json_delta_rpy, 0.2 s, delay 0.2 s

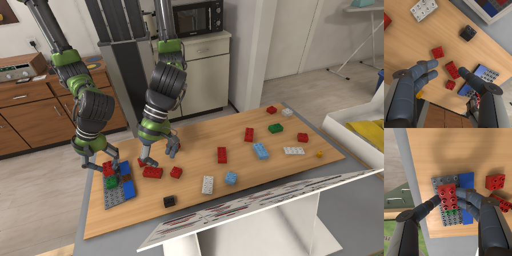R 499 -49 61, -2 6 -100, -22 97 6, 25, tips 0 -21 144, 12 21 146, -12 22 146. L 553 152 121, -1 0 -100, 60 -80 0, 37, tips 0 28 145, 12 -26 146, -12 -26 146. Camera 941 230 547, -76 4 -64, 13 99 -9

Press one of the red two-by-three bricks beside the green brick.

{"right": {"position": {"x": 2.2, "y": -0.3, "z": -1.3}, "grip": 0.08}}
